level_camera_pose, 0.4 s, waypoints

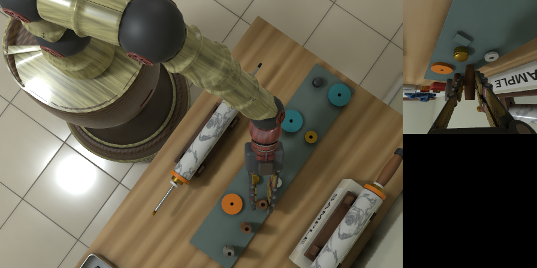R 150 1297 -59, 3 64 -77, 100 0 3, 27. Base. Camera 1352, -1 100 9, 100 1 0
R538824235503564423600500503027 B500500500

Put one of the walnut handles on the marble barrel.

R535810234503567426600498502019
